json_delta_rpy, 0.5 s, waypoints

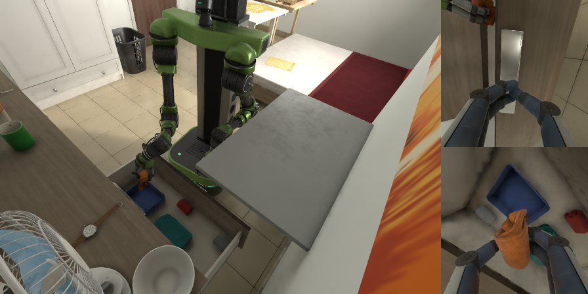R 563 -14 530, 30 -2 -95, -62 75 -21, 17, tips 0 -18 145, 12 16 147, -12 15 147. L 361 194 513, 88 -12 -47, -46 7 -89, 0, tips 0 0 143, 12 -3 145, -12 -3 145. Base. Camera 939 610 1487, -61 -31 -73, -52 85 7

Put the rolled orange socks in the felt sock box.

{"right": {"position": {"x": 12.9, "y": 0.6, "z": -96.1}, "rotation": {"roll": 10.6, "pitch": 8.5, "yaw": -33.2}, "grip": 0.12, "thumb": {"thumb_x": 0.0, "thumb_y": 0.9, "thumb_z": -0.3}, "index": {"index_x": 0.0, "index_y": -0.9, "index_z": -0.2}, "middle": {"middle_x": 0.0, "middle_y": -0.8, "middle_z": -0.1}}, "left": {"position": {"x": 0.0, "y": 0.0, "z": -0.2}, "thumb": {"thumb_x": 0.0, "thumb_y": -15.7, "thumb_z": -9.2}, "index": {"index_x": 0.0, "index_y": 14.6, "index_z": -7.7}, "middle": {"middle_x": 0.0, "middle_y": 12.5, "middle_z": -6.1}}, "base": {"forward": 0.0, "left": -0.1, "turn_left": 0.0}}
